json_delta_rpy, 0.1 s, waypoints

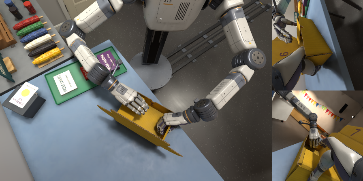R 552 -179 893, 30 42 -86, 48 71 52, 96, tips 11 -29 115, 21 104 125, 4 103 125, -13 104 122, -28 103 103. L 668 -37 821, 60 -21 -77, 40 91 6, 4, tips 12 -37 123, 21 -56 123, 4 -57 124, -13 -63 120, -28 -59 108. Base. Camera 735 -216 1537, -36 5 -93, 1 100 5

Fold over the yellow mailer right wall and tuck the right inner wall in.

{"right": {"position": {"x": -13.1, "y": 42.0, "z": 0.6}, "rotation": {"roll": 6.2, "pitch": -3.8, "yaw": -0.2}, "thumb": {"thumb_x": 8.2, "thumb_y": 43.1, "thumb_z": 13.0}, "index": {"index_x": 0.3, "index_y": -0.5, "index_z": 0.5}, "middle": {"middle_x": 0.0, "middle_y": 0.2, "middle_z": 0.0}, "ring": {"ring_x": 0.0, "ring_y": 0.2, "ring_z": 0.0}, "little": {"little_x": 0.3, "little_y": -1.6, "little_z": 1.1}}, "left": {"position": {"x": -5.5, "y": -9.8, "z": -7.4}, "rotation": {"roll": 0.1, "pitch": 0.0, "yaw": 0.0}, "grip": 0.00, "thumb": {"thumb_x": 5.1, "thumb_y": -22.4, "thumb_z": -9.2}, "index": {"index_x": -1.0, "index_y": 6.7, "index_z": -1.9}, "middle": {"middle_x": 0.3, "middle_y": 5.7, "middle_z": -2.2}, "ring": {"ring_x": 0.0, "ring_y": -0.6, "ring_z": -0.1}, "little": {"little_x": -0.1, "little_y": 0.2, "little_z": 0.0}}}
